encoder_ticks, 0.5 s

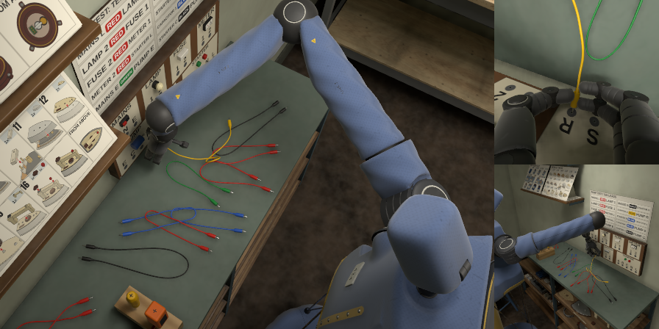R joints 111 37 -126 103 -71 -11 60, 844 -330 99, 28 -26 -92, -1 96 -28, 5, tips 0 -15 158, 15 12 160, -15 12 160. Torso joints 679. Base. Camera 353 367 1489, 12 -47 -87, -92 -37 7
3311,2469,620,3216,1241,1928,2730,5,0,-15,158,15,12,160,-15,12,160,679,0,0,2048

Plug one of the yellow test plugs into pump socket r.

3308,2468,621,3207,1243,1928,2722,0,0,-12,157,15,11,159,-15,9,159,679,0,0,2048
